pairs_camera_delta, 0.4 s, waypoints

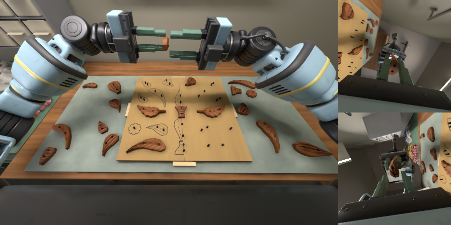R 14 -176 293, -100 -3 -3, -4 56 82, 36. L -21 -195 307, 100 3 2, 4 -64 -77, 24. Base. Head 0 55. Camera 383, 0 -57 -82

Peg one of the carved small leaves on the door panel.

R: position x=-14 y=-1 z=+0 rotation rx=+0.0 ry=+0.0 rz=+0.0 | L: rotation rx=+0.0 ry=-0.2 rz=+0.0 grip=-5
